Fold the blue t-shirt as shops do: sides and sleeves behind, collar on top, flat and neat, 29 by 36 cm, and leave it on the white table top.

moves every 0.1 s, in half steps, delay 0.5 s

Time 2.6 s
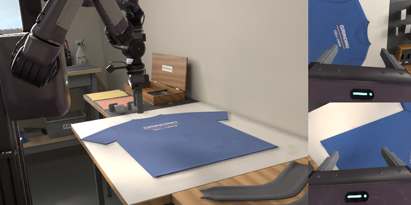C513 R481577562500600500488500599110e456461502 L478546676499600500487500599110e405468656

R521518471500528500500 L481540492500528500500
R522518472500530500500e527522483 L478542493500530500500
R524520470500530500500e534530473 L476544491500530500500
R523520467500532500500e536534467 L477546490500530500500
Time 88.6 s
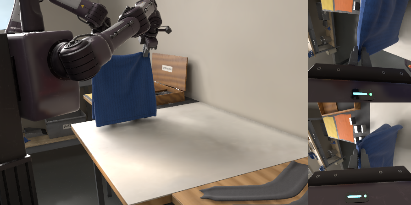C513 R488540684475577559529564429006e483499570 L432539662475577559529564429008e381454614

hold
hold
hold
hold
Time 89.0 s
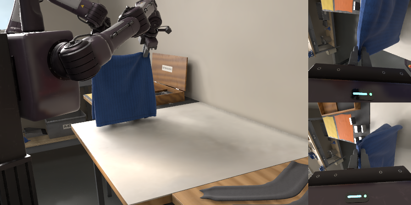C513 R487540684475577559529564429006e483499570 L432539662475577559529564429008e381454614

hold
R500510492 L500510494500500500500
R499522490 L500522492499500498500
R501526489500500500500 L502526491
R503522489 L503522489498500501500
R502518485499500498500 L504518486498500501500
R503512482 L504514484499500498500
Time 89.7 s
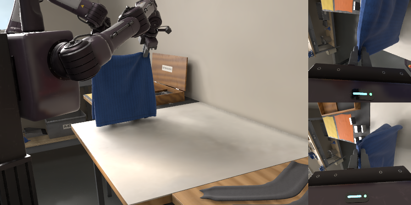C513 R487540684475577559529564429006e483499570 L432539662475577559529564429008e381454614

R503508480498500501500 L505510482499500498500
R506506477 L504506480498500499500
R507504475498500499500 L508502477
R510502472 L510502472498500501500
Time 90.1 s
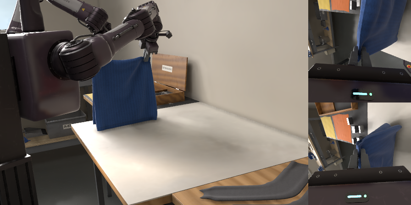C513 R488546683475577559530564429006e487501568 L433545660475578558529563428008e383456617

R511500467 L511502467498500499500e517500487
R512500463498500501500 L513502465
R513502461 L513500461498500499500
R513502459498500499500 L513500461
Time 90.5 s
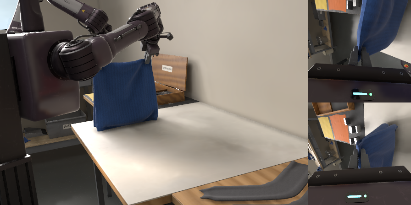C513 R489548679476578558530562428006e491502565 L434548656477579557530562427008e385456617

R515502458498500499500 L513500461
R515500458498500499500 L515502460498500499500
R513502459 L515502460
R512504463498500499500 L513504461498500499500e518500476
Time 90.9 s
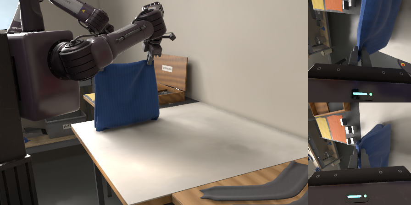C513 R492548673476579556530561427006e497502560 L437548650477580556531560426008e387456615

R513506465496500499500 L512508463496500499500e514498469
R511508466496500499500 L509510466496498499500e515500479
R511514466495500497500 L509514468495498497500
R509520468495500497500 L512518469495500497500
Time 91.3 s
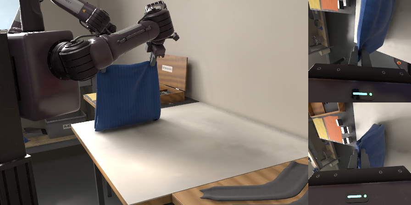C513 R495549665477580555531560426006e503503552 L440549642478581555531559425008e390456613

R510524470496500499500 L510522470495500497500
R512526469494500500500 L509526468495500497500
R509528468493500498500e508502483 L509530468493500498500
R509530468495500497500 L510532470493500498500
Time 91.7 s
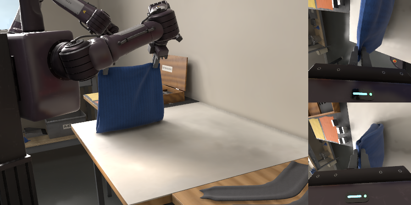C513 R499551656478582553531557424006e507503546 L444551633478583552532556424008e393456608

R510530470495500497500 L510532470495500497500
R510534470493500498500 L510534470495500497500
R510534470495500497500 L510534470495500497500
R510534470495500497500 L510534470495500497500
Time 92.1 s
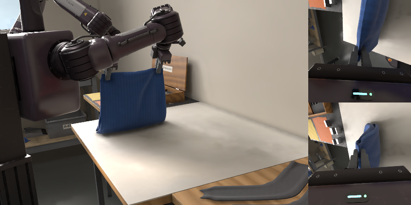C513 R502557650479585549532553422006e509505542 L446557627479585549533553422008e396458609

R507532469493500498500 L510532470493502498500
R510530470493500496500 L508532471493500498500
R508530471494500495500 L508530471493500496500
R508530471493500498500 L508530471493500496500
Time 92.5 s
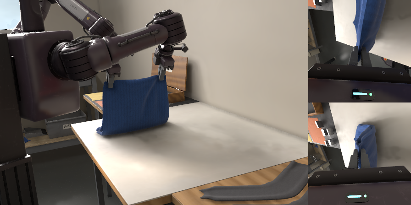C513 R504564643481587545533549419006e512506537 L449564620481587545534549420008e402461610

R509532472493500498500 L509532472495500497500
R509532472493500498500 L509532472495500497500
R509532472493500496500 L509532472493500496500
R509530472493500496500 L507532473493500496500
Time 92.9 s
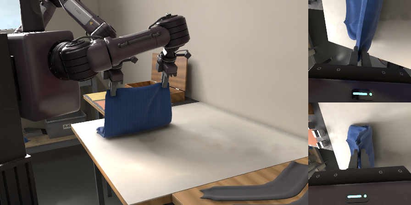C513 R507572636483589541534545417006e514509534 L452572614482589541534545417008e407465611

R507530473493500498500 L507530475493500496500
R507532473493500498500 L509530472493500496500
R509532472493500496500 L509532472493500498500
R509530474494500495500 L507530475495500497500
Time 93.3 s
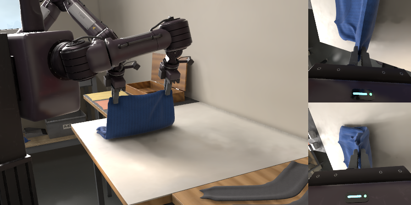C513 R510579630484591537534540415006e515511531 L455579607484592537535540416008e412469612

R507528475495500497500 L507528475494500495500
R507528473493500498500 L507528475493500496500
R507528475493500498500 L507528475493500498500
R507526475493500498500 L507528475495500497500e521532508
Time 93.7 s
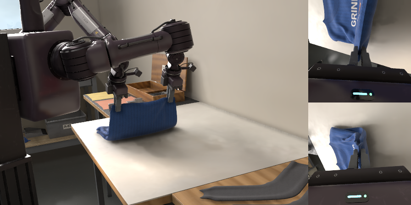C513 R512587624486594532535535413006e516513528 L457586601486594532536535414008e416474613

R507526475493500498500 L507528475495500497500e520534511
R507526475494500495500 L508526477493500496500e519534513
R507524475494500495500 L508524477493500496500e517536516
R506522477493500498500 L508524477493500496500e515534510
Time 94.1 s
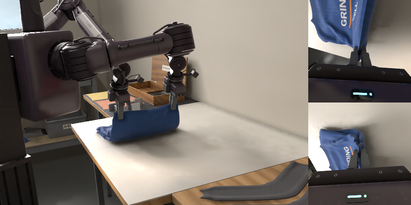C513 R514593619488595528536531412006e517515526 L459593596488595528537530412007e420479613

R506524477493500498500 L505524475495502497500e515530502
R506524477495500497500 L506522477495500497500e514532504
R506522477495500497500e500502500 L506522479495500497500e514538511
R508520477495500497500 L504522480495500497500e512532507
